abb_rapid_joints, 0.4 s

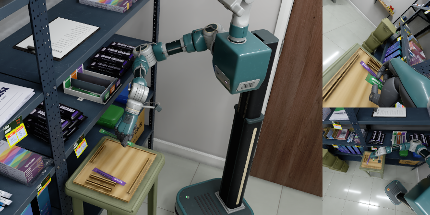R joints 66 26 -78 97 49 -59 26, 565 73 345, 8 -2 -100, 69 72 4, 6, tips 18 31 106, 18 62 108, 7 43 65, -10 41 57, -21 40 53. Torso joints 771. Base. Camera 971 1300 1536, -33 -72 -61, -92 38 5
MoveAbsJ [65.9,25.9,-77.9,97.2,48.5,-59.2,25.9], vmax, fine, tool0;
g_MoveTo 6.1;
Set_thumb [17.9,31.4,106.4];
Set_index [17.8,61.5,108.1];
Set_middle [6.5,43.4,64.7];
Set_ring [-9.7,40.7,57.5];
Set_little [-21.4,40.1,52.5];
Set_torso [771.3];
Set_base [0.0,0.0,0.0];

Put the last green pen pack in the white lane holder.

MoveAbsJ [65.8,43.6,-75.5,111.7,57.7,-57.8,20.7], vmax, fine, tool0;
g_MoveTo 0.0;
Set_thumb [17.9,34.5,104.9];
Set_index [19.1,57.4,106.2];
Set_middle [6.5,44.3,63.2];
Set_ring [-10.2,41.9,56.5];
Set_little [-21.4,41.5,51.4];
Set_base [0.0,0.2,0.0];
